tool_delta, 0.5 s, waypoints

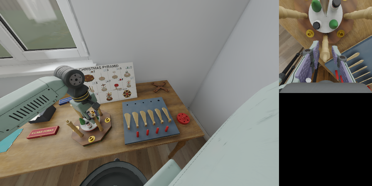R -241 426 274, 1 100 -1, 45 0 89, 32. Base. Head -35 43. Camera 598, 0 68 73, 100 0 0

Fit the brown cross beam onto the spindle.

R498501464
